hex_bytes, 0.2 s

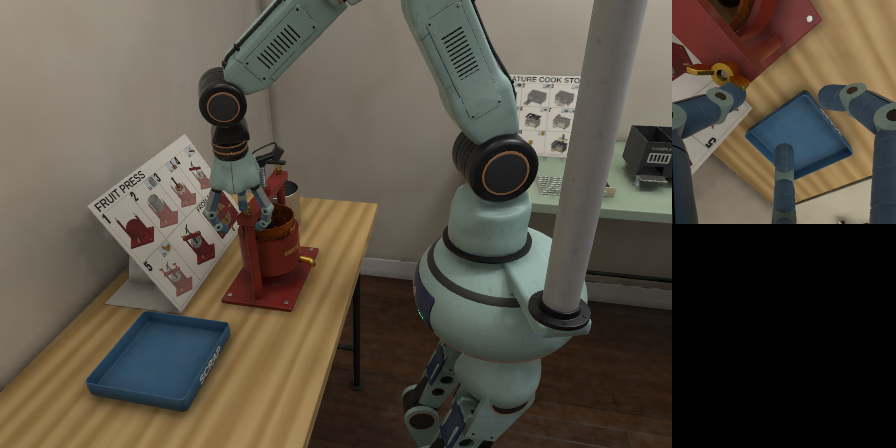R -192 451 780, -3 99 17, 12 17 -98, 62, tips 0 -41 147, 33 19 146, -33 19 146. Base. Camera 1506, -1 51 86, 100 2 0

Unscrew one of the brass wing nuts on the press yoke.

8CA7C47FF80080080095D80080F800800800800800800800800800800
